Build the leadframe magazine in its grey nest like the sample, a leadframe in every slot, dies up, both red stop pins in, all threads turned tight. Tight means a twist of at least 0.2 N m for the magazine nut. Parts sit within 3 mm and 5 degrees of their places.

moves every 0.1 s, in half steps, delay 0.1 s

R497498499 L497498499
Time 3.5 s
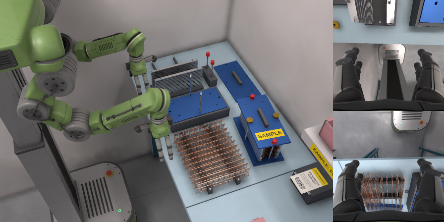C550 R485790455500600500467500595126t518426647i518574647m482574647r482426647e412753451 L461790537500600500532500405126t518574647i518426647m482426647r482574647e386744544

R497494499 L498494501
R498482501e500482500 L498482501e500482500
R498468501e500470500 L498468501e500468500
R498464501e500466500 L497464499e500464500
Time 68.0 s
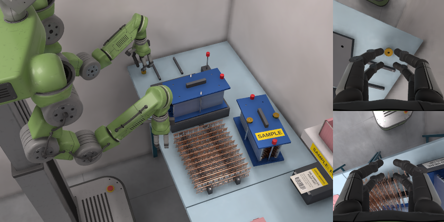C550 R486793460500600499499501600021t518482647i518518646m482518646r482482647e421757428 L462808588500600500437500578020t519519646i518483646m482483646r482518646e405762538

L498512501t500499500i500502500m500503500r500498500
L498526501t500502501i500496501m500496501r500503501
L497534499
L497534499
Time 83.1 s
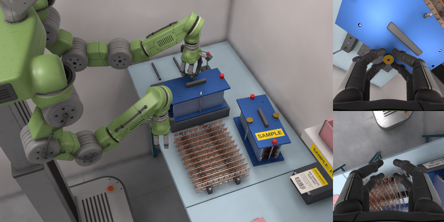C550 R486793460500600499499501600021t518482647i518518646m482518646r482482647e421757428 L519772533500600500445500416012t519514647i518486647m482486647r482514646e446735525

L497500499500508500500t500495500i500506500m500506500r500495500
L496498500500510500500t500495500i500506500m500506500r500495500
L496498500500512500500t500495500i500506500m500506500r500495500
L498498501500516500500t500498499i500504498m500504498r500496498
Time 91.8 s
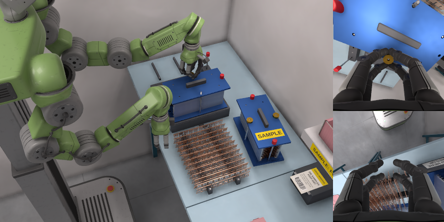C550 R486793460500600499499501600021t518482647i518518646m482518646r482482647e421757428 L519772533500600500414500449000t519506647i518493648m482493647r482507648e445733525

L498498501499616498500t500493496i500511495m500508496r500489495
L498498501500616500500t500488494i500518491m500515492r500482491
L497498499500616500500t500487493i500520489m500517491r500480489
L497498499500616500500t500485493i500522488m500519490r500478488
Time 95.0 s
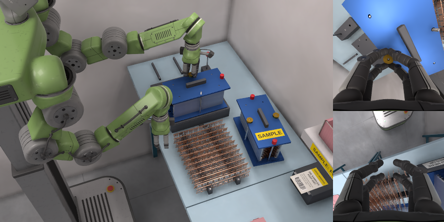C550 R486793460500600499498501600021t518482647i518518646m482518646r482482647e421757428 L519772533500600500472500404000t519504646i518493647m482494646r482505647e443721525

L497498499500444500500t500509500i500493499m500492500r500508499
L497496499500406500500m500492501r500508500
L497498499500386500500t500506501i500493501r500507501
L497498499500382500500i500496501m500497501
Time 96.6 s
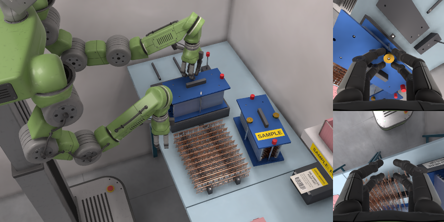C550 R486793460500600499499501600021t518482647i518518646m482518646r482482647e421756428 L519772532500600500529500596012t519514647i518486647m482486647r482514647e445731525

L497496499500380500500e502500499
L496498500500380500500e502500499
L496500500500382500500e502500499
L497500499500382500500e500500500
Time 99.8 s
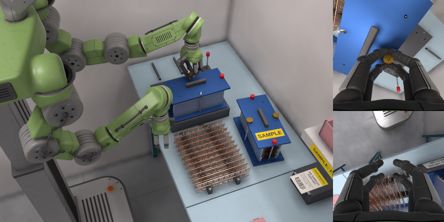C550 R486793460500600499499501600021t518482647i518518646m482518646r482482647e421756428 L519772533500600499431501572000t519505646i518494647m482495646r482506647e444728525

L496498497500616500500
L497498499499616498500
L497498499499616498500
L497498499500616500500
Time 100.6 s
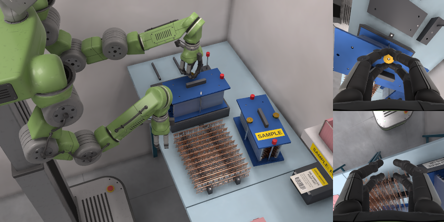C550 R486793460500600499498501600021t518482647i518518646m482518646r482482647e421756428 L519772532500600499579501561000t519505646i518494647m482496646r482506647e443722525

L499498498500618500500e504502500
L499498498499618498500
L497496499499616498500e500498500
L497498499499616498500e502500499
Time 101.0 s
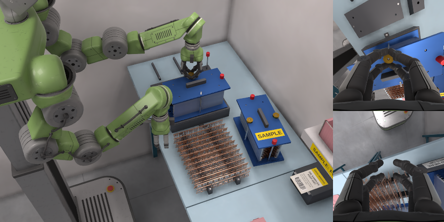C550 R486793460500600499498501600021t518482647i518518646m482518646r482482647e421756428 L519772533500600500598500483000t519505646i518494647m482495646r482506647e443721525

L499498498500618500500i500521489e502502499
L497496499500618500500e502500499
L496498497499618498500e500502500
L496498497499616498500
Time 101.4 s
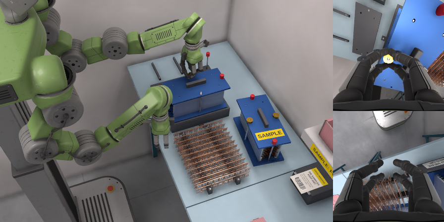C550 R486793460500600499498501600021t518482647i518518646m482518646r482482647e421757428 L519772533499600500553501415000t519505646i518494647m482495646r482506647e443722525

Re503498501 L497498499499618498500e500498500
L496498497500610500500
L496498497500570500500
L499496498500528500500
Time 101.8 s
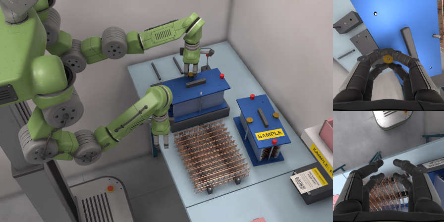C550 R486793460500600499499501600021t518482647i518518646m482518646r482482647e421756428 L519772533500600500477500403000t519504646i518494647m482495646r482506647e442721525

L497498499
hold
hold
L497498499500494500500t500493496i500514493m500512494r500486493
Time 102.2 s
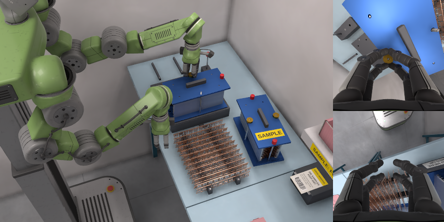C550 R486793460500600499499501600021t518482647i518518646m482518646r482482647e421756428 L519772532500600500472500404000t519504646i518494647m482495646r482506647e442720525

L497498499500482500500t500502499i500502497m500500498r500498498
L497498499500444500500t500509501i500493500m500492501r500507500
L497498499500404500500i500492500m500491501r500508500
L497498499500384500500m500493501
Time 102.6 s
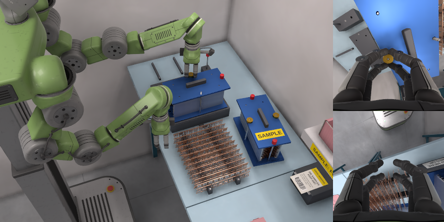C550 R486793460500600499499501600021t518482647i518518646m482518646r482482647e421756428 L519772532500600500499500400002t519510646i518492646m482491646r482508646e443721525

L497500499500380500500
L497500499500380500500
L496500500500380500500
L496498502500380500500
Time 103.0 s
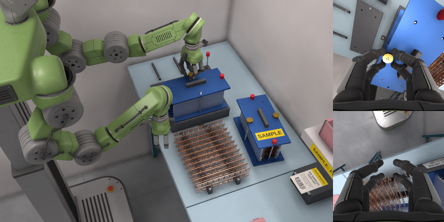C550 R486793460500600499499501600021t518482647i518518646m482518646r482482647e421756428 L519772532500600500575500434011t519513647i518486647m482486647r482514647e444726525

L498498501500380500500
L497498499500380500500
L497500499501380502500e504506503
L497500499499380503500
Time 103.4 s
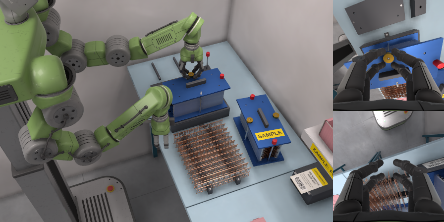C550 R486793460500600499499501600021t518482647i518518646m482518646r482482647e421756428 L518772532501600500599500514011t519513647i518486647m482486647r482514647e444731525

L497498499500380500500e503500501
L497500499500380500500e500500500
L497498499500380500500e501498502
L496498502500378500500e503500501
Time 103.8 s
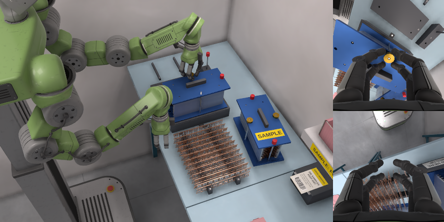C550 R486793460500600499499501600021t518482647i518518646m482518646r482482647e421756428 L519772532500600500554500584011t519513647i518486647m482486647r482514647e445731525

L496498502500380500500
L498498501500380500500e504502500
Re504508503 L497498499498380501500e503496501
L497498499500380500500e500494500
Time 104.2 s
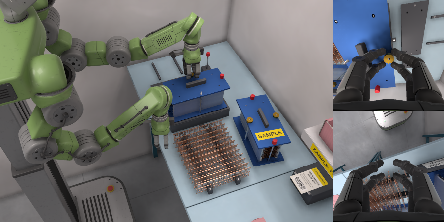C550 R486793460500600499498501600021t518482647i518518646m482518646r482482647e421756428 L519772532501600500471500596011t519513647i518486647m482486647r482514647e445732525

L497500499500386500500
L497496499500426500500
hold
hold
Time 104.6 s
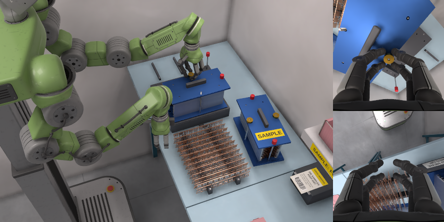C550 R486793460500600499498501600021t518482647i518518646m482518646r482482647e421757428 L518772532500600500419500559011t519513647i518486647m482486647r482514647e445733525

hold
L498500501500504500500t500494500i500505500m500505500r500495500
L498500501500508500500
L497498499500510500500t500494500i500505500m500505500r500495500
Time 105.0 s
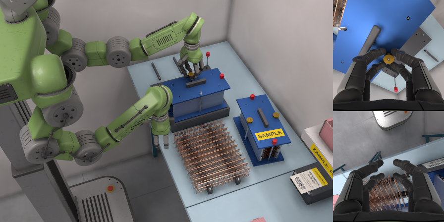C550 R486793460500600499499501600021t518482647i518518646m482518646r482482647e421757428 L519772532500600500420500560007t519511647i518488647m482488647r482512647e445733525

L497498499500510500500t500495500i500506500m500506500r500495500
L497498499500514500500i500505500m500506500r500495500
L497498499499524498500t500498499i500502499m500502499r500498499
Re503502501 L497498499499558498500t500493497i500509496m500508496r500491496e496484500
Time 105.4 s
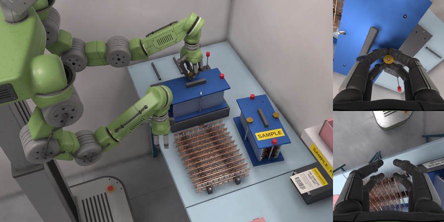C550 R486793460500600499498501600021t518482647i518518646m482518646r482482647e421757428 L519772532500600500426500568000t519506648i518492647m482493647r482508647e445732525

L496498500500592500500t500490495i500513494m500512494r500487494
L497498499500610500500t500491496i500512495m500511495r500488495
L497498499500614500500t500490496i500514494m500512495r500487494
L497498499499616498500t500489495i500515493m500513494r500485493
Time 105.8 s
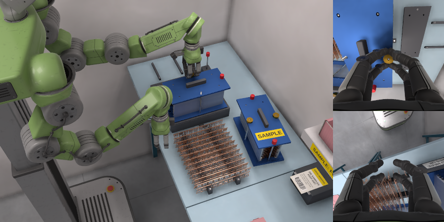C550 R486793460500600499498501600021t518482647i518518646m482518646r482482647e421757428 L519772533500600499482501598000t519504647i518493647m482495646r482507646e444728525

L497498499499618498500t499488494i500518492m500515493r500483492
L497498499501616497500t499487493i500520490m500516491r500481491
L497498499502616499500t499486493i500521489m500518490r500479490
L497498499500616500500
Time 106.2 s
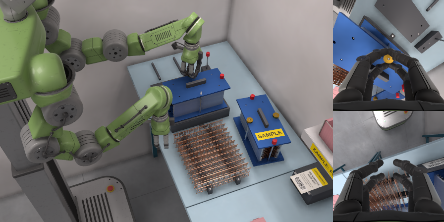C550 R486793460500600499498501600021t518482647i518518646m482518646r482482647e421757428 L519772533500600499561500579000t519503646i518493647m482496646r482507646e443725525

L497498499500616500500e500488500
L497498499499616498500t500487493
L497498499499616498500i500520490m500517491r500481490e502504499
L497498499500616500500
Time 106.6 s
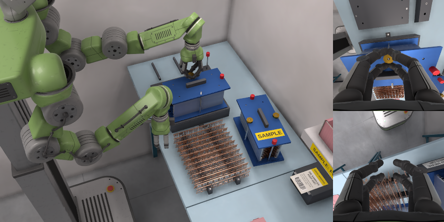C550 R486793460500600499499501600021t518482647i518518646m482518646r482482647e421757428 L519772533500600499600500509000t519503646i518493647m482496646r482506647e443721525

L497498499502616499500i500521489e502502499
L499498498499616498500m500518490e502504499
L497498499499616498500e503504501
L497498499500616500500r500480489e502498499
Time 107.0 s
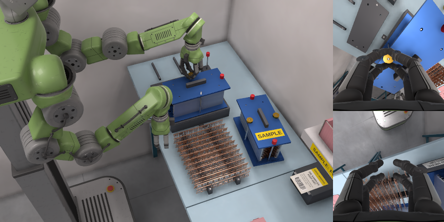C550 R486793460500600499499501600021t518482647i518518646m482518646r482482647e421757428 L519772533500600500574500432000t519503646i518493647m482496646r482506647e443722525

L496498497500616500500e502498499
L496498497499616498500
L496498497499608498500e500496500
L496498497500570500500
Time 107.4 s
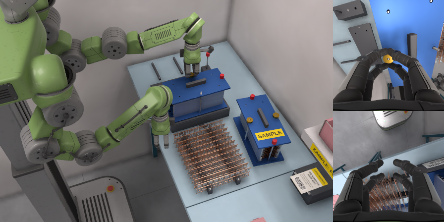C550 R486793460500600499499501600021t518482647i518518646m482518646r482482647e421757428 L519772533500600500500500400000t519503646i518493647m482496646r482506646e442721525

L497498499500528500500
hold
hold
Lt499489494i500518491m500515492r500483491
Lt499497497i500510495m500507496r500491495
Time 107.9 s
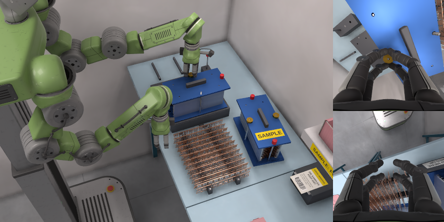C550 R486793460500600499499501600021t518482647i518518646m482518646r482482647e421757428 L519772533500600500479500402000t519503646i518493647m482496646r482506646e442721525

Lt500510500i500495499m500492500r500506499
Lt500519500i500485499m500482500r500517500
Lt500518501i500483500m500482501r500517501
L497496499t500513500i500485501m500484501
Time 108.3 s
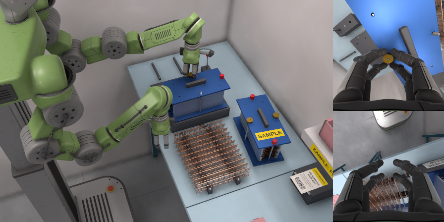C550 R486793460500600499499501600021t518482647i518518646m482518646r482482647e421757428 L519772532500600500479500402014t519516646i518486646m482486646r482514646e442721525

Lt500505500i500493500m500493500
Li500498500m500497500
hold
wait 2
L497494499
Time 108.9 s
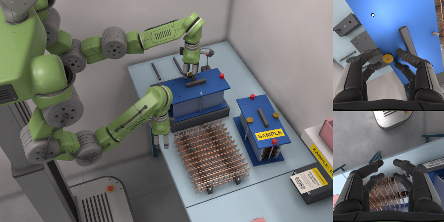C550 R486793460500600499499501600021t518482647i518518646m482518646r482482647e421757428 L519772532500600500479500402032t519524647i518476646m482476646r482523647e442721525

L497490499
L497474499
L496460505500494500500
L489458522500470500500
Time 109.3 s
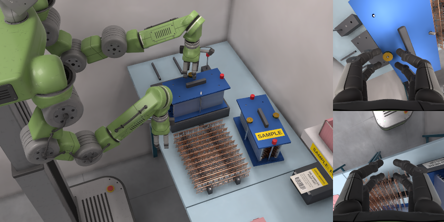C550 R486793460500600499499501600021t518482647i518518646m482518646r482482647e421757428 L519768532500600500480500402032t519524647i518476646m482476646r482523647e442719525

R501496502 L481470537500442500500
R515486508500506500500e519486510 L476484549500424500500
R537476515500512500500 L476492553500416500500
R561460522502518499500 L475498556498414501500
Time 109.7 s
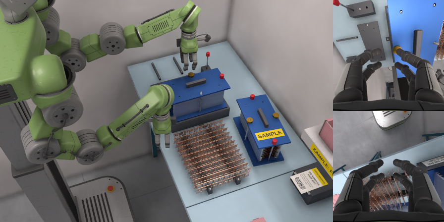C550 R488791461500600499501501600021t518482647i518518646m482518646r482482647e423756429 L515762540501600500522500402032t519524647i518476646m482476646r482523647e441718528

R577450527502524499500 L476502553498414501500
R585442533501528497500 L479500547501414502500
R584440535499530498500 L481498541501414502500
R578434541502536499500 L481498537501414502500
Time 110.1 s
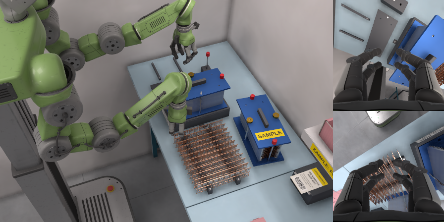C550 R504781467500600499518501598021t518482647i518518646m482518646r482482647e437748435 L511763551500600500575500434032t519524647i518476646m482476646r482523647e439721532

R571430549502542499500 L481498537501414502500
R564430554501546497500 L480498535500414500500
R563432560501548497500 L481498537500414500500
R565448568501548497500 L482500534501416502500
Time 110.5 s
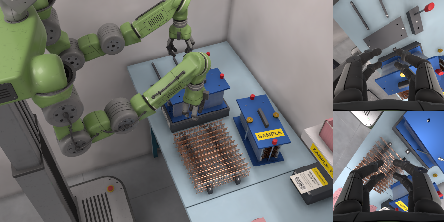C550 R520768477499600499547501588021t518482647i518518646m482518646r482482647e453734444 L507763558501600500599499490032t519524647i518476646m482476646r482523647e437725536

R570464574501550497500 L484498533501420502500
R571484576501548497500 L487498527500436500500
R567496573501546497500 L490498519500454500500
R554502560503536496500 L493500508500476500500
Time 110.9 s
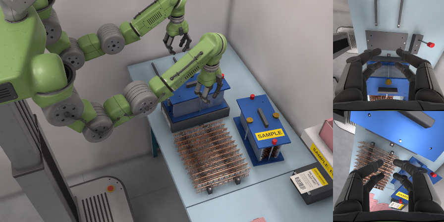C550 R534762492499600499574502567021t518482647i518518646m482518646r482482647e470726456 L505763565501600500591500541032t519524647i518476646m482476646r482523647e437727539

R538502543503526496500 L496498500
R517502520503514496500
Re497462499 Le495456496
Re486448491 Le495456496
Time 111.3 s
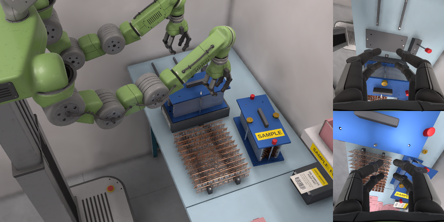C550 R542763501500600499584501554021t518482647i518518646m482518646r482482647e479725463 L504763566501600500588499547032t519524647i518476646m482476646r482523647e436728540

R495498498 Le495456496
Le496458497
Le495458498
Le493456499
